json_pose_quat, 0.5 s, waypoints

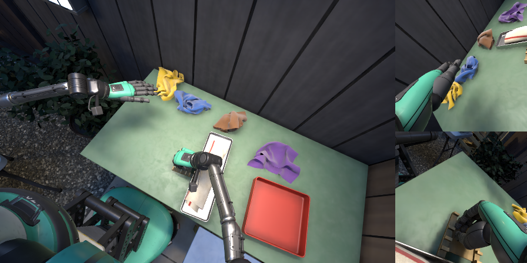R 405 -191 779, -1 0 -100, -3 100 0, 2, tips 14 39 124, 21 55 125, 4 56 125, -12 56 122, -27 59 110. L 515 87 918, 13 -11 -99, -81 56 -17, 30, tips 56 -104 74, 27 -143 97, 4 -154 102, -17 -145 97, -40 -123 85. Base. Camera 238 -305 1560, 41 15 -90, 45 -89 5
{"right": {"position": [0.405, -0.191, 0.779], "rotation": [0.004, 0.016, -1.000, 0.001], "gripper": 0.002, "thumb": [0.014, 0.039, 0.124], "index": [0.021, 0.055, 0.125], "middle": [0.004, 0.056, 0.125], "ring": [-0.012, 0.056, 0.122], "little": [-0.027, 0.059, 0.110]}, "left": {"position": [0.515, 0.087, 0.918], "rotation": [0.033, -0.460, 0.884, -0.080], "gripper": 0.030, "thumb": [0.056, -0.104, 0.074], "index": [0.027, -0.143, 0.097], "middle": [0.004, -0.154, 0.102], "ring": [-0.017, -0.145, 0.097], "little": [-0.040, -0.123, 0.085]}, "base": [0.000, 0.000, 0.000]}

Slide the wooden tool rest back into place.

{"right": {"position": [0.378, -0.186, 0.775], "rotation": [0.006, 0.006, -1.000, 0.000], "gripper": 0.005, "thumb": [0.016, 0.036, 0.125], "index": [0.021, 0.058, 0.126], "middle": [0.004, 0.056, 0.126], "little": [-0.027, 0.058, 0.110]}, "left": {"position": [0.516, 0.087, 0.918], "thumb": [0.056, -0.104, 0.075], "little": [-0.040, -0.122, 0.086]}}
